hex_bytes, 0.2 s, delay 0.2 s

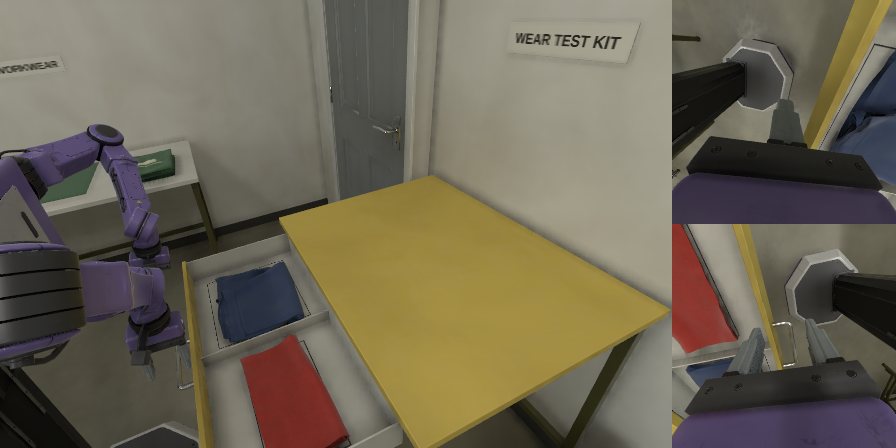R -395 611 457, -6 100 -3, -91 -7 -40, 58. L -570 655 758, -13 99 -6, 90 14 40, 0. Base. Camera 1502, -4 53 85, 100 8 0

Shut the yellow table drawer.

73989289588080080299E800800800800800800FFF800800800
